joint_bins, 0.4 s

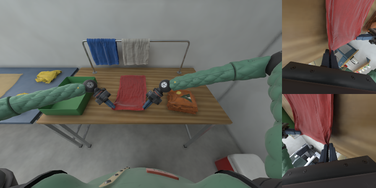R joints 96 44 -122 120 -48 36 32, 545 -27 49, -35 66 -67, 1 -71 -70, 5. L joints 58 66 -77 121 -63 64 32, 543 203 51, -34 -66 -67, 0 -71 71, 3. Torso joints 650. Base. Head 0 46. Camera 142 2 610, 69 0 -72, 0 -100 0

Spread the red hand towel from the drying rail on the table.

128 128 127 129 127 127 129 10 128 128 128 128 127 127 128 8 128 128 128 128 128 128
